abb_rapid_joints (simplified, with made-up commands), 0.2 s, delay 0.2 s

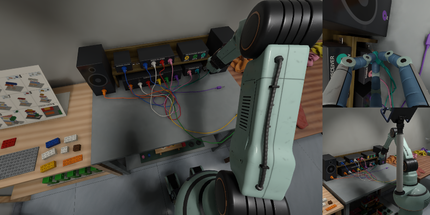R joints 23 36 98 42 -4 146, 604 -288 133, 57 -33 -75, -65 37 -66, 8, tips 0 -10 145, 12 5 146, -12 6 146. Torso joints 260. Base. Head -15 58. Camera 40 192 714, 51 -14 -85, -26 -97 0
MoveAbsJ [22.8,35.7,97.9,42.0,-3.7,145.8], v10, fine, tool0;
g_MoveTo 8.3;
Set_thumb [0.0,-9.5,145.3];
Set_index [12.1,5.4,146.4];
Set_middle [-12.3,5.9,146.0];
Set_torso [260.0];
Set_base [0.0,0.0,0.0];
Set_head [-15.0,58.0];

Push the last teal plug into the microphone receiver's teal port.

MoveAbsJ [21.8,35.2,98.8,42.5,-6.4,137.5], v40, fine, tool0;
g_MoveTo 0.0;
Set_thumb [0.0,-8.7,145.0];
Set_index [-1.7,4.0,140.3];
Set_middle [-1.0,3.1,140.6];
Set_head [-14.9,57.9];
